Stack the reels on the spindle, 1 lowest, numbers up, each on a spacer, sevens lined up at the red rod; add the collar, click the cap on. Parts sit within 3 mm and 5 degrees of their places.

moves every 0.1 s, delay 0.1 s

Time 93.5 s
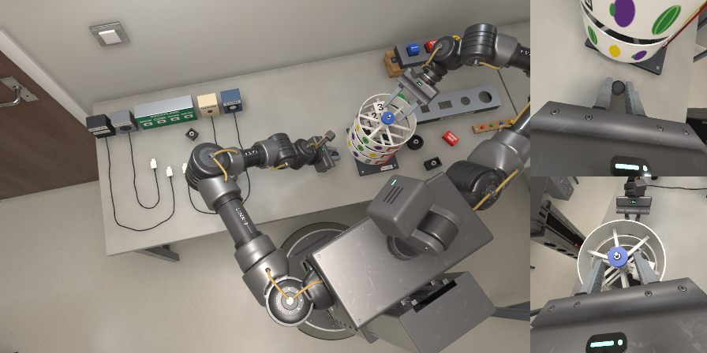C573 R595759377447570453434500575052e689707376 L561805360566571526537500407022e462727322

R509481549 L501438500e500449496
R503487540 L502437501e502447494
R501492527 L504437502
R500497513 L509438503
L513441505
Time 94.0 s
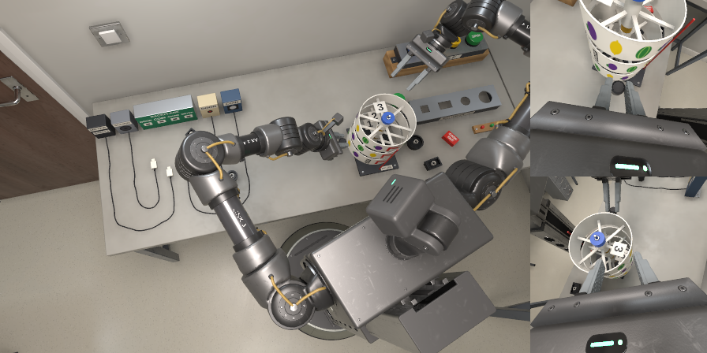C573 R600751397447570453434500575052e682699381 L561775360566571526537500407022e462702320

L524447509
R500500500 L534458514e533470507
L544474518e543480514
L547486520501500500500
L539496516
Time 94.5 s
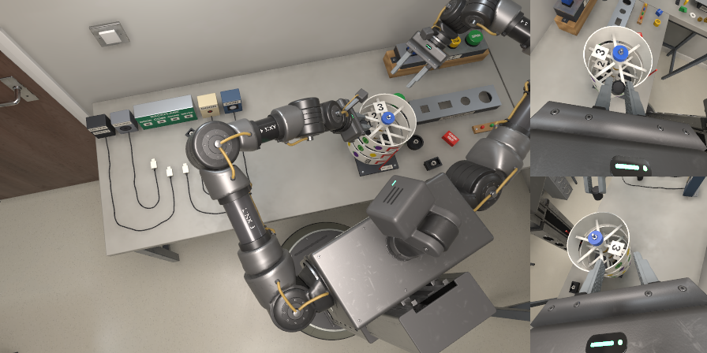C573 R600751398447571453434500575052e681698382 L574752365566571525536500407022e474685321

L526499511
R499499499 L512500505
hold
hold
hold
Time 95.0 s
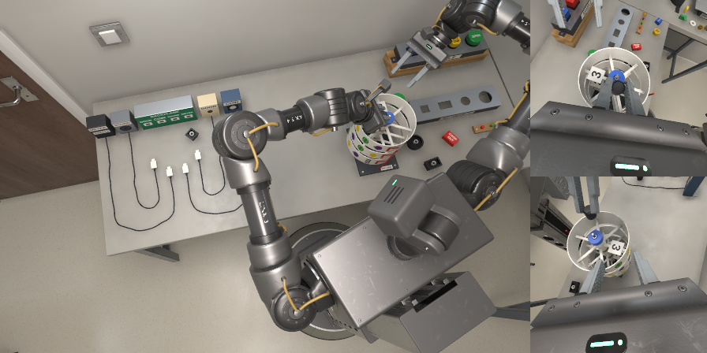C573 R600751398447571453434500575052e681698381 L586751370566571526536500407022e485685325

hold
hold
hold
hold
hold
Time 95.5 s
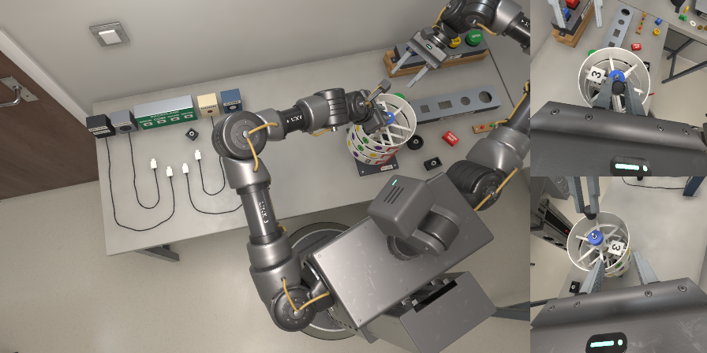C573 R600751398447570453434500575052e681698381 L586751370566571526536500407022e485685325

L507502503
L514505506
L520508508
L519509508
L514510506
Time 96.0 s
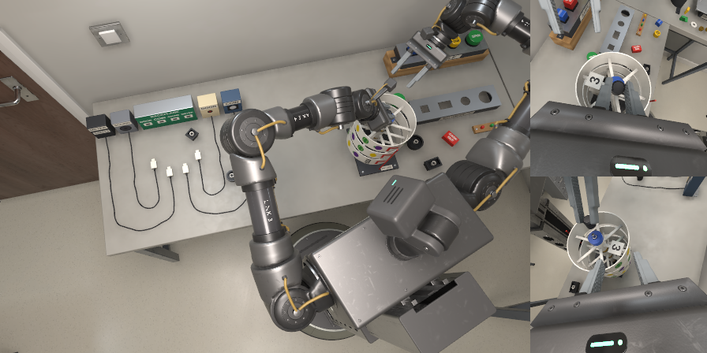C573 R600751398447571453434500575052e681698381 L591753372566571526536500407022e490687327

L506511503
L501510501
L499509500
L499506499
hold
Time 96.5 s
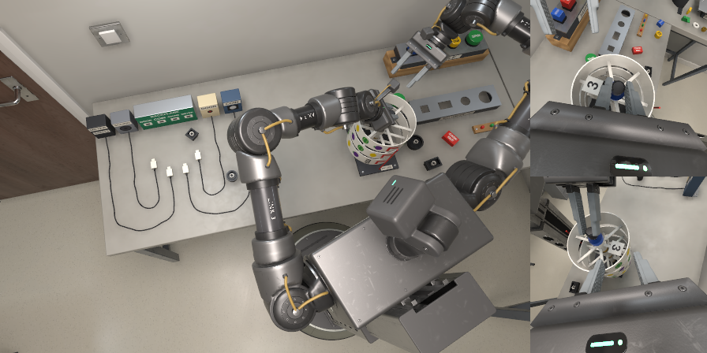C573 R600751398447571453434500575052e681698381 L594757374566570526536500407022e493690330

hold
L500500500
hold
hold
hold
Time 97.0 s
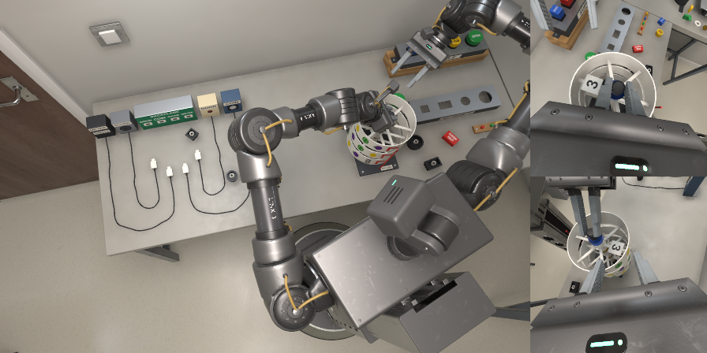C573 R600751398447571453434500575052e681698381 L594758373566571526536500407022e493691330

hold
L500501500
L499502500
L499504500
L500505500
L500507500
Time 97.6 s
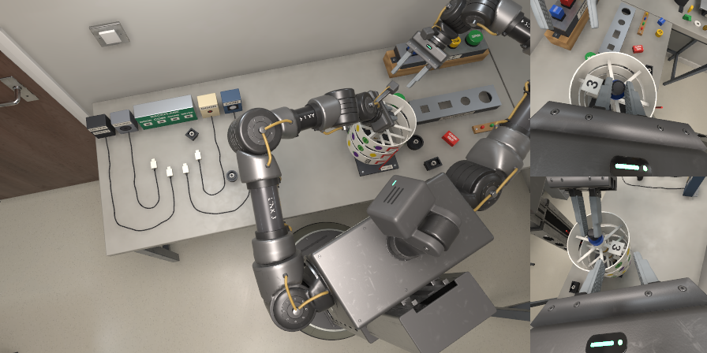C573 R600751398447571453434500575052e681698381 L594759374566570526536500407022e493692330

L500509500
L500510500
L500512500
L500512500
hold
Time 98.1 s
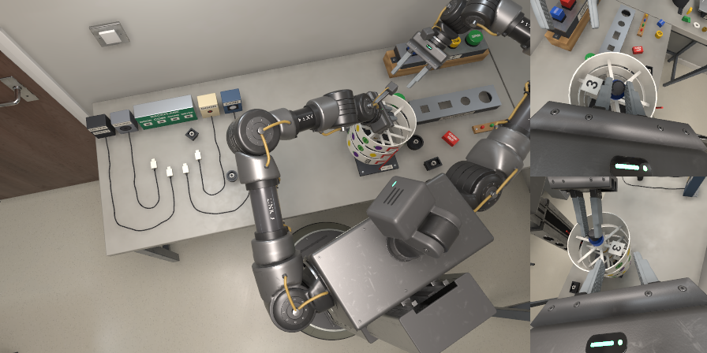C573 R600751397447571453434500575052e681698381 L594759373567569527537501407022e492693330

hold
L500506500
L500501500
L500499500
hold
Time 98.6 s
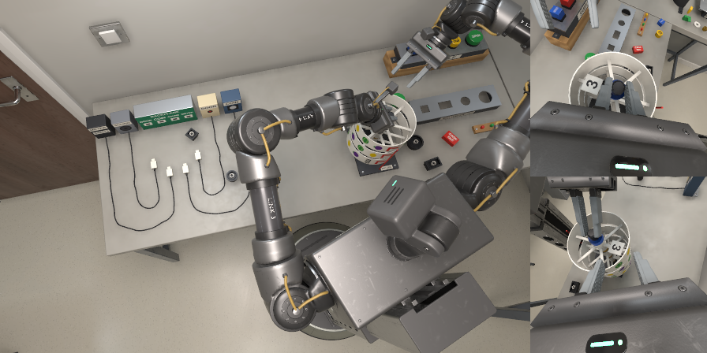C573 R600751398447570453434500575052e681698381 L594759374566570526536500407022e493692330

hold
hold
hold
hold
L500498500
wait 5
L500500500
hold
hold
hold
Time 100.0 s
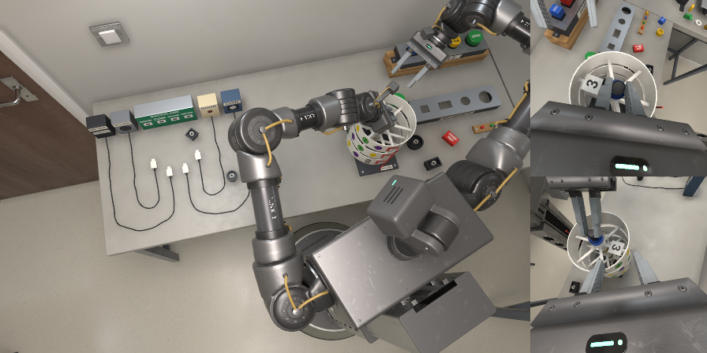C573 R600751398447571453434500575052e681698381 L594759373566571526536501407022e493692330

L500500500500500500500
hold
hold
hold
L500500500500500500516
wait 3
L499499499
L494495497
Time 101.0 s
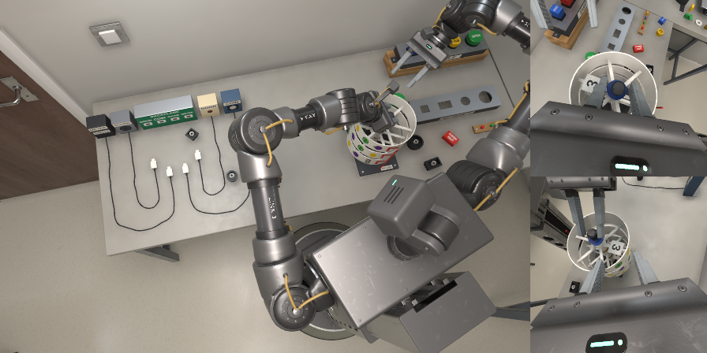C573 R600751398447570453434500575052e681698381 L594759374566571526536501407038e493692330

L487488495
L478478491
L474469489499500499500
L478463491
L486464494500500500532
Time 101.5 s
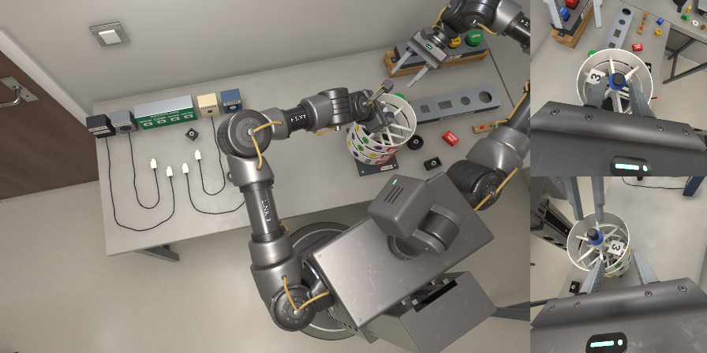C573 R600751398447570453434500575052e681698381 L587751371566571526537500407038e486686326

L495472497
L499481499
L501491500
hold
hold
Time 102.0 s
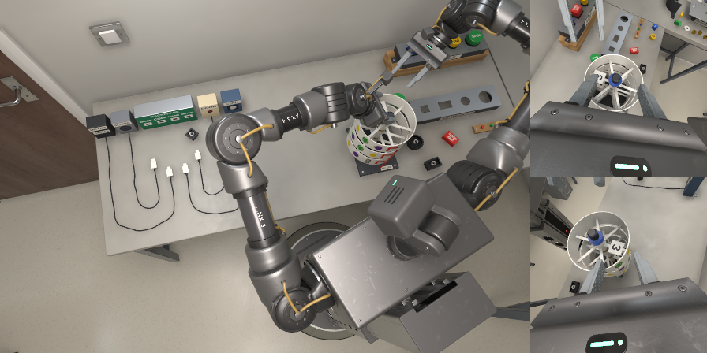C573 R600751398447570453434500575052e681698381 L584739369566571526537501407070e483679322

hold
hold
hold
hold
hold
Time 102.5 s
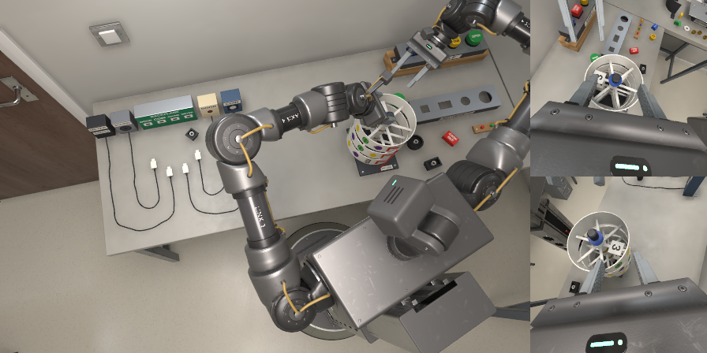C573 R600751398447571453434500575052e681698381 L584739369566571526537500407070e483679322

hold
hold
hold
hold
hold
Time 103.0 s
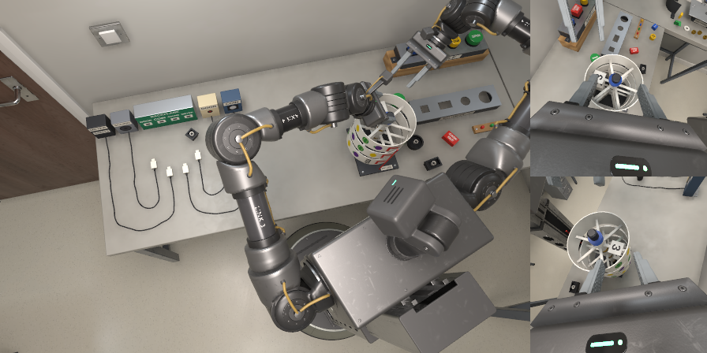C573 R600751398447571453434500575052e681698381 L583739369566571526537500407070e483679322

hold
hold
hold
hold
hold
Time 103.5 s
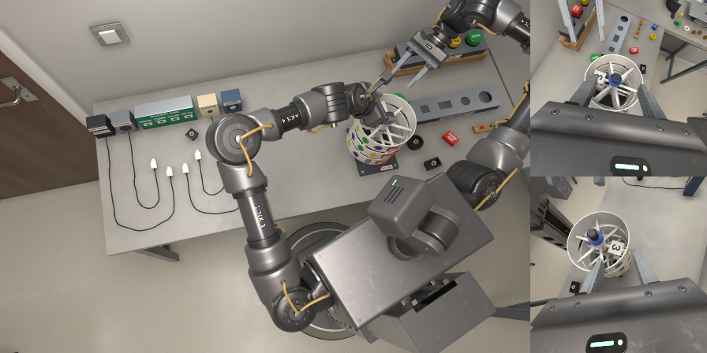C573 R600751398447571453434500575052e681698381 L584739369566571526537500407070e483679322

done
